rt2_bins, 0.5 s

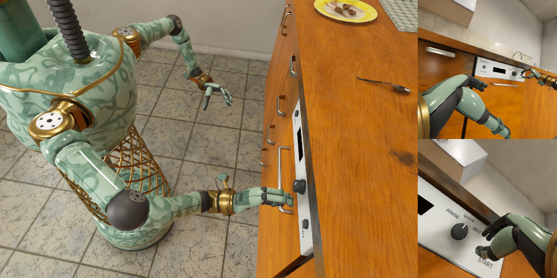R 577 -180 782, 96 9 -28, 29 -15 95, 22, tips 13 22 104, 18 56 105, 3 57 105. L 358 223 681, 18 -91 -36, -89 0 -46, 81, tips 13 10 103, 18 -89 104, 3 -89 105. Camera 433 -452 1303, -9 63 -77, 98 18 3

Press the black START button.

0 135 92 128 124 159 122 234 128 132 128 128 122 128 128 122 128 128 128 128 128 128 128 0 128 128 128 128 128 128 128 128 128
